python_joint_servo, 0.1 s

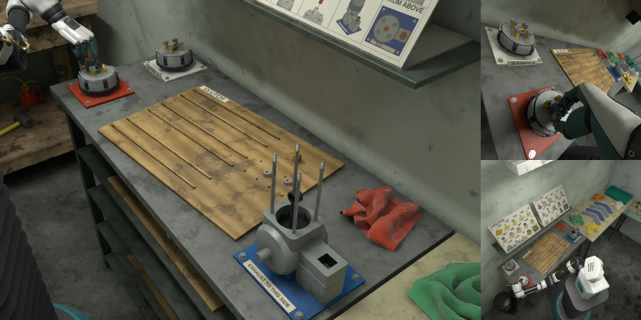R joints 42 1 53 -33 -111 112, 518 -343 99, 1 0 -100, -50 -86 -1, 10, tips 14 34 124, 23 59 125, 6 58 124, -10 42 56, -22 41 51. Torso joints 449. Base. Camera -883 -507 759, 77 -17 -61, -21 -98 0
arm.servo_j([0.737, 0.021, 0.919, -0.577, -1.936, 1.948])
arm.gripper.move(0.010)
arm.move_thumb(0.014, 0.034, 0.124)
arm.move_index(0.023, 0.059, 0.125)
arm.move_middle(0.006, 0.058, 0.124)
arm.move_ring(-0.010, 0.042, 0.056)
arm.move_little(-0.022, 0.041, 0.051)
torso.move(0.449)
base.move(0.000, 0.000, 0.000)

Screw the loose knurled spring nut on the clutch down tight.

arm.servo_j([0.715, 0.019, 0.965, -0.603, -1.917, 1.871])
arm.gripper.move(0.000)
arm.move_thumb(0.015, 0.036, 0.123)
arm.move_middle(0.006, 0.059, 0.124)
arm.move_little(-0.021, 0.041, 0.051)
